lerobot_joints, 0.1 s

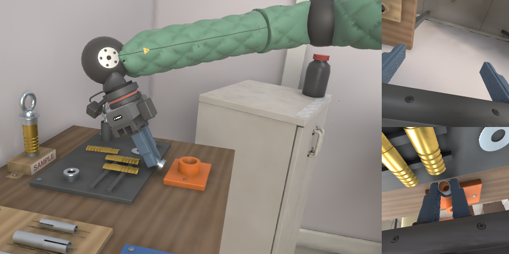R joints 87 62 -99 96 -76 101 36, 691 -460 22, -48 2 -88, -3 -100 0, 16. L joints 97 39 -87 89 95 -97 51, 867 189 238, 0 0 -100, 0 100 0, 110. Torso joints 557. Base. Camera 544 116 302, 12 -94 -33, -98 -16 9
{"right_j1.pos": 87.2, "right_j2.pos": 62.1, "right_j3.pos": -99.5, "right_j4.pos": 95.6, "right_j5.pos": -76.2, "right_j6.pos": 101.2, "right_j7.pos": 35.6, "right_grip.pos": 15, "left_j1.pos": 96.6, "left_j2.pos": 38.5, "left_j3.pos": -87.1, "left_j4.pos": 88.8, "left_j5.pos": 94.6, "left_j6.pos": -96.8, "left_j7.pos": 50.7, "left_grip.pos": 100, "t1.pos": 557.3, "forward.pos": 0.0, "left.pos": 0.0, "turn_left.pos": 0.0}

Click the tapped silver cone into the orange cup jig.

{"right_j1.pos": 88.1, "right_j2.pos": 63.8, "right_j3.pos": -97.4, "right_j4.pos": 97.5, "right_j5.pos": -77.3, "right_j6.pos": 98.0, "right_j7.pos": 33.4, "right_grip.pos": 8, "left_j1.pos": 96.6, "left_j2.pos": 38.6, "left_j3.pos": -87.1, "left_j4.pos": 88.9, "left_j5.pos": 94.6, "left_j6.pos": -96.8, "left_j7.pos": 50.7, "left_grip.pos": 100, "t1.pos": 557.4, "forward.pos": 0.0, "left.pos": 0.0, "turn_left.pos": 0.0}
